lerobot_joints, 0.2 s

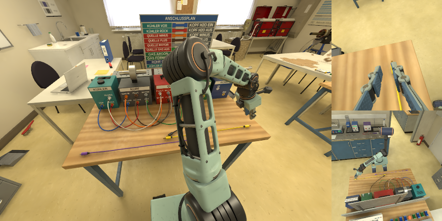R joints -16 38 -74 108 27 33 23, 394 -433 105, 5 -56 -82, -100 -7 -1, 25. Torso joints 253. Base. Head -9 41. Camera 3 122 547, 74 -11 -66, -15 -99 0
{"j1.pos": -16.2, "j2.pos": 38.4, "j3.pos": -73.6, "j4.pos": 107.7, "j5.pos": 27.2, "j6.pos": 33.0, "j7.pos": 23.0, "grip.pos": 18, "t1.pos": 252.6, "forward.pos": 0.0, "left.pos": 0.0, "turn_left.pos": 0.0, "pan.pos": -8.6, "tilt.pos": 41.3}

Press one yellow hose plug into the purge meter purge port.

{"j1.pos": -13.7, "j2.pos": 40.6, "j3.pos": -71.9, "j4.pos": 108.3, "j5.pos": 28.8, "j6.pos": 31.6, "j7.pos": 24.5, "grip.pos": 18, "t1.pos": 252.7, "forward.pos": 0.2, "left.pos": 0.0, "turn_left.pos": 0.0, "pan.pos": -8.5, "tilt.pos": 41.3}
